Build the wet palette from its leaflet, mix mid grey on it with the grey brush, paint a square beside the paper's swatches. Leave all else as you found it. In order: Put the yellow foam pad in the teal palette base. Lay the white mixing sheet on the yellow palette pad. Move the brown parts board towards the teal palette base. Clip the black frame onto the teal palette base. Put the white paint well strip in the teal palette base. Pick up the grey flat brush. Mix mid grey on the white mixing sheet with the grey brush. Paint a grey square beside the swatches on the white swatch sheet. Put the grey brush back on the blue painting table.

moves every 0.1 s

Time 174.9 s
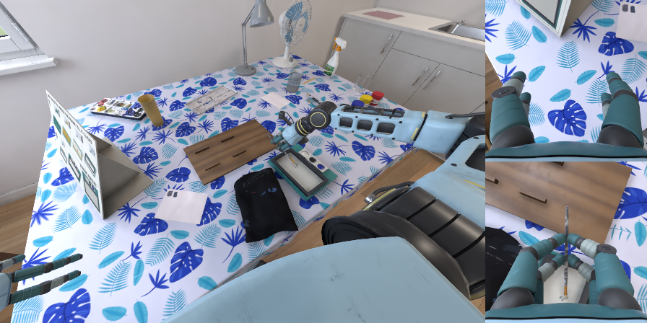C552 R536622368456585529555500584000t519493630i519509630m481509630r481492631e611552299 L389612257498587550600500503112t519566631i519434631m481434631r481566631e408498196 E474552

R493500501
R493499497
R496499494
R499499491
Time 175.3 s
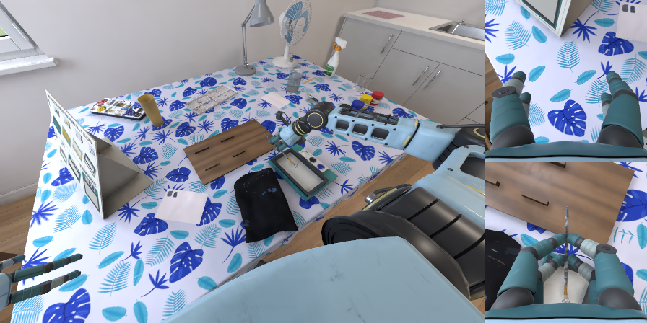C552 R534622367456585529555500584000t519493630i519509630m481509630r481492631e611559298 L389612257498587550600500503112t519566631i519434631m481434631r481566631e408498195 E474552

R504499492
R507499496
R508499501
R506499505
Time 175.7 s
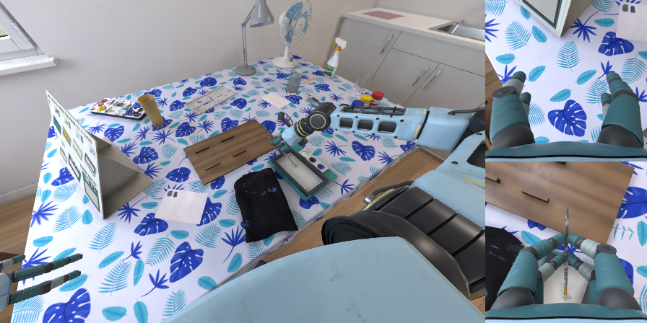C552 R536622367456585530555500584000t519493630i519509630m481509630r481492631e611549299 L389612257498587550600500503112t519566631i519434631m481434631r481566631e408498196 E474552

R501499507
R496499506e501543496
R494500502
R493499497
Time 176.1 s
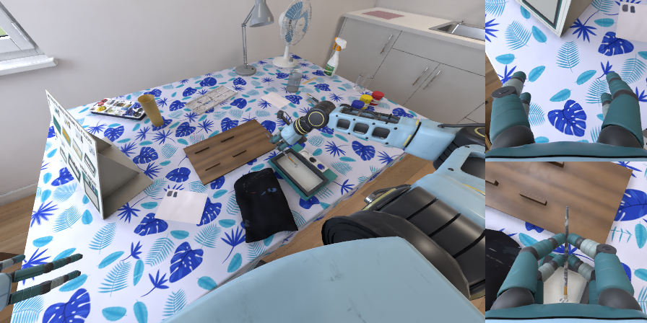C552 R535622368456585529555500584000t519493630i519509630m481509630r481492631e611558298 L389612257498587550600500503112t519566631i519434631m481434631r481566631e408498195 E474552

R496499493
R499499491
R504499492
R507499496
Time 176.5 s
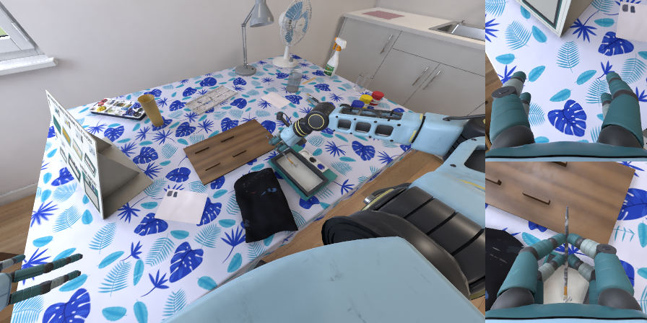C552 R535622366456585530555499584000t519493630i519509630m481509630r481492631e611553299 L389612257498587550600500503112t519566631i519434631m481434631r481566631e408498196 E474552

R507499501
R506500505
R501500506e503534496
R497500505i500482491r500518491e502551493
